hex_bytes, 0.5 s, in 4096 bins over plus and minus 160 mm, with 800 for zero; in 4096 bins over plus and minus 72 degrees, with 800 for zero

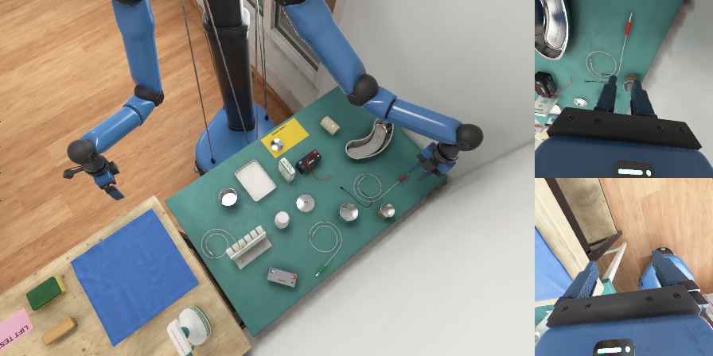R -537 1017 305, -3 99 -15, -47 11 87, 94. L 522 948 330, -15 98 -12, 64 0 -76, 28. Base. Camera 1131, 1 95 31, 100 -1 0

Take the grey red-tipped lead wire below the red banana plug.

7CC84DA3880080080000086E807A39800800800B3B800800800
